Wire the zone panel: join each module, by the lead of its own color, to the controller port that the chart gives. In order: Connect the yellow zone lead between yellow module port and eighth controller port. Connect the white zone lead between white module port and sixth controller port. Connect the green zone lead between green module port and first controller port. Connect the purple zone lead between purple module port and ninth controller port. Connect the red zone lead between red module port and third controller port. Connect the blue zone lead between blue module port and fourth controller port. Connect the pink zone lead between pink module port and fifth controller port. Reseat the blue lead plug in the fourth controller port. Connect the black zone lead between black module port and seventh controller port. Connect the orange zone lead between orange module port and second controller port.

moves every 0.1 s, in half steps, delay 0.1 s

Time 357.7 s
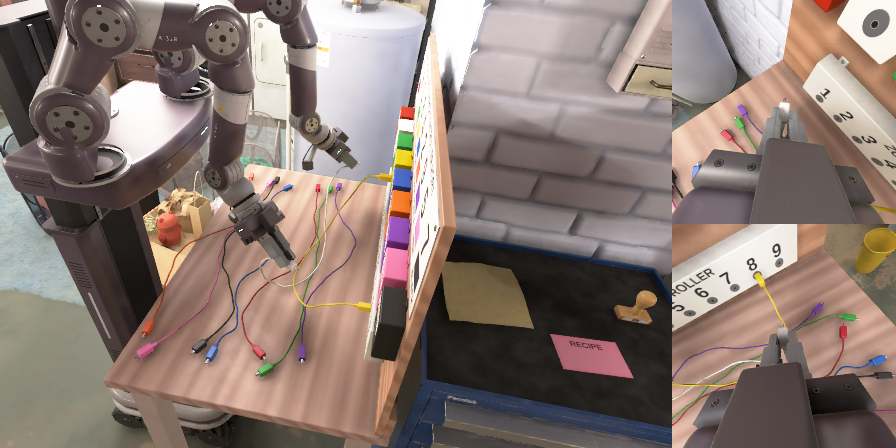C538 R485654412563571468455500411014e451545432 L521647511562571533547500412013e471538493

R530520591502464500500 L502448502500538500500
R553526577500466500500e516526518 L502448502500536500500
R575530549500474500500e534532495 L504448502500536500500
R590530522502482500500e542534477 L506450500500536500500
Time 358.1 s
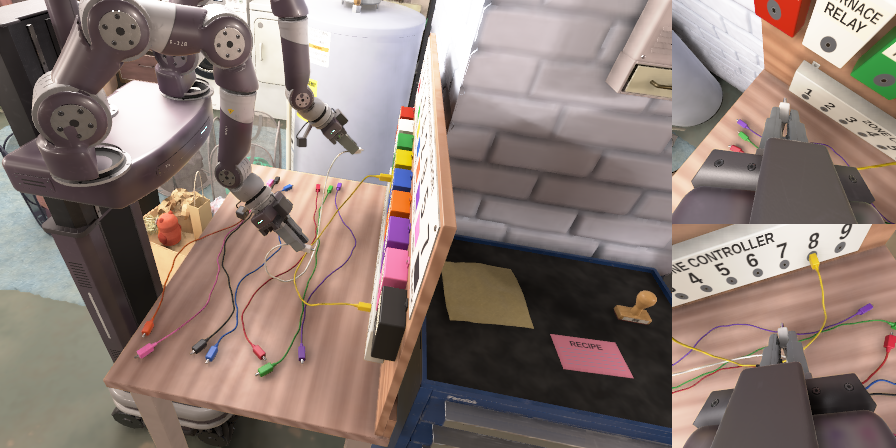C538 R496660429569571483477499403014e453550437 L522636512569571514521500402013e464528503

R594528502502488498500 L516456498500536500500
R594526494502492498500 L528464496500534500500
R588524492 L548478493500532500500
R578522489500498500500 L562490491500528500500
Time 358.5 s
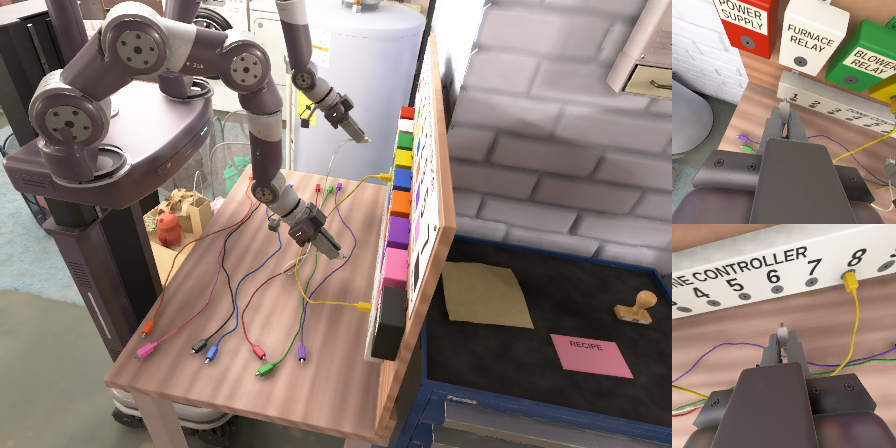C538 R516666429570571488483501402014e462558430 L528629511570571496495499400013e461524509

R562518489 L558498491500520500500
R544512491 L544502493500514500500
R522504494 L522500494
L504496496500502498500
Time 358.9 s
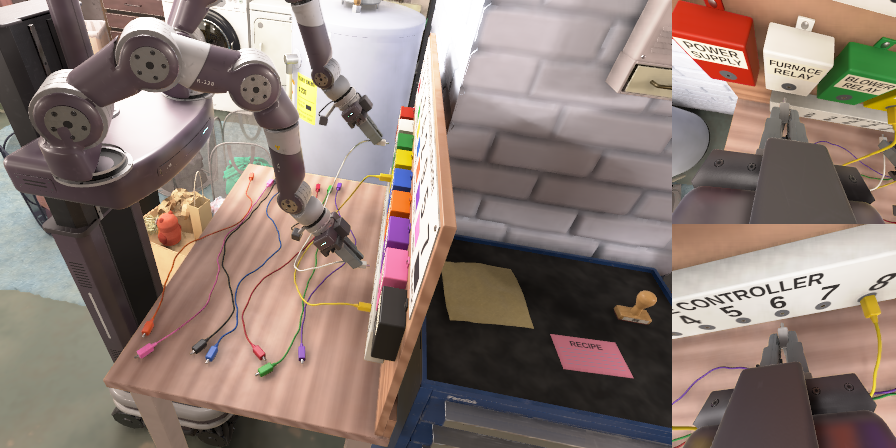C538 R526669427569571488483500401014e465563427 L539630510569572488484499401013e466527511

R498496498
L496498498
hold
hold
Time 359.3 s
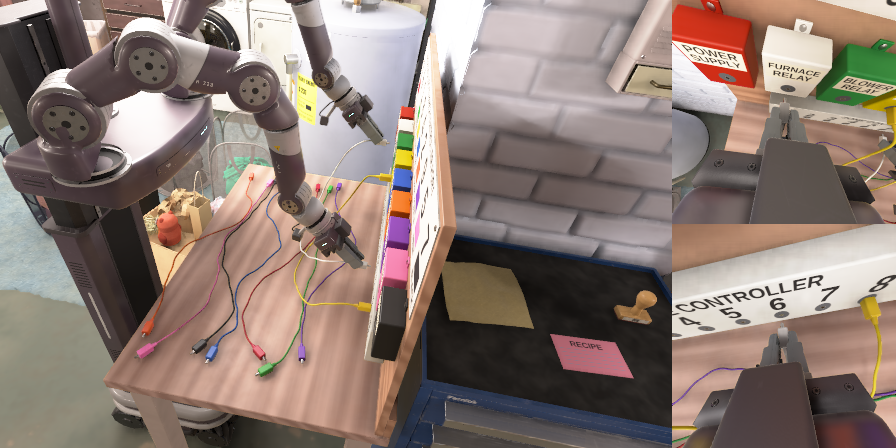C538 R526669427570571488483500401014e465563427 L539630510569571488484499401013e466527511

L498498496
R498498496
L498496496
R498498498
